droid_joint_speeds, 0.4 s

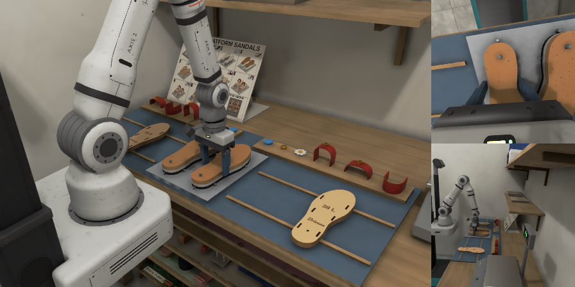R joints 7 25 139 -1 16 0, 399 -41 811, 0 0 -100, 10 100 0, 69. Torso joints 465. Base. Camera -320 -633 1390, 68 56 -48, 62 -78 -3

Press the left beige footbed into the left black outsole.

[0.01, -0.08, 0.00, 0.00, 0.08, -0.02, 0.37, 0.000, 0.000, 0.000, 0.000]
